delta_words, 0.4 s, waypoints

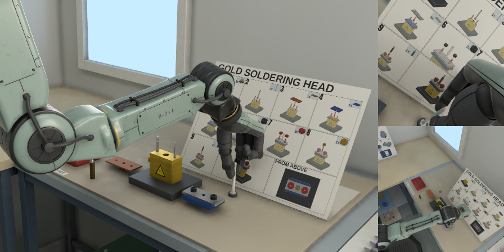R 122 432 1001, 3 100 4, 64 -5 76, 2, tips 19 41 149, 21 70 151, 8 53 90, -13 49 80. Camera 1360, 1 32 95, 100 -4 0

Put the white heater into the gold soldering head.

R down 5 tipaway 0 close 2t500505500i501492500m500500499r500499499
